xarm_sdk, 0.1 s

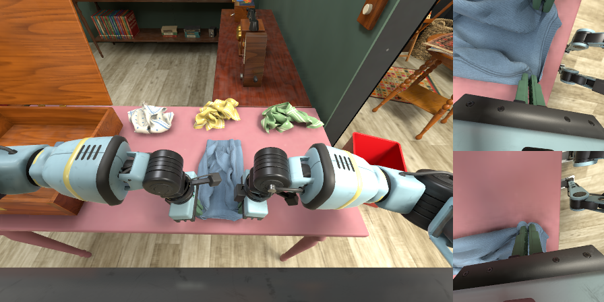R 380 -45 18, 0 21 -98, -100 1 0, 5. L 376 80 18, 1 -20 -98, -100 2 -1, 5. Base. Head 0 52. Camera 183 0 536, 62 0 -79, 0 -100 0
right.set_servo_cartesian([380.2, -45.2, 18.0, 179.8, 12.1, -90.5])
right.set_gripper_position(39)
left.set_servo_cartesian([375.7, 80.2, 17.6, -179.4, -11.7, -91.1])
left.set_gripper_position(35)
base.move(0.0, 0.0, 0.0)
head.move(0.0, 52.0)

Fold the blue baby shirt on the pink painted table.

right.set_servo_cartesian([382.8, -46.2, 26.0, 179.3, 12.1, -90.6])
right.set_gripper_position(54)
left.set_servo_cartesian([378.3, 80.7, 25.1, -180.0, -11.7, -91.0])
left.set_gripper_position(52)
base.move(0.0, 0.1, 0.0)
